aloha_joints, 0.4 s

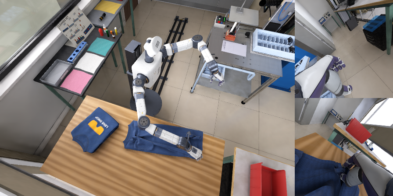R joints 82 54 -87 62 79 -30 10, 758 -449 41, 30 0 -95, 95 4 30, 2, tips 16 42 122, 21 59 125, 4 59 125, -13 55 122, -27 57 110. L joints 108 40 -97 91 71 -76 63, 651 193 173, 0 0 -100, -99 -16 0, 60, tips 15 -9 124, 21 -84 125, 4 -85 125, -13 -85 122, -27 -87 109. Torso joints 554. Base. Camera 502 -797 1333, -24 41 -88, 86 50 -1
[1.892, 0.694, -1.696, 1.596, 1.247, -1.333, 1.099, 0.63, 0.015, -0.009, 0.124, 0.021, -0.084, 0.125, 0.004, -0.085, 0.125, -0.013, -0.085, 0.122, -0.027, -0.087, 0.109, 1.429, 0.951, -1.516, 1.078, 1.381, -0.530, 0.166, 0.02, 0.016, 0.042, 0.122, 0.021, 0.059, 0.125, 0.004, 0.059, 0.125, -0.013, 0.055, 0.122, -0.027, 0.057, 0.110, 0.554, 0.000, 0.000, 0.000]

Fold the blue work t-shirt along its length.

[1.893, 0.693, -1.696, 1.594, 1.248, -1.334, 1.098, 0.63, 0.015, -0.009, 0.124, 0.021, -0.084, 0.125, 0.004, -0.085, 0.125, -0.013, -0.084, 0.122, -0.028, -0.087, 0.109, 1.416, 1.023, -1.563, 1.206, 1.095, -0.373, 0.499, 0.00, 0.017, 0.051, 0.118, 0.020, 0.051, 0.122, 0.004, 0.056, 0.123, -0.013, 0.055, 0.122, -0.027, 0.057, 0.110, 0.553, 0.000, 0.000, 0.000]
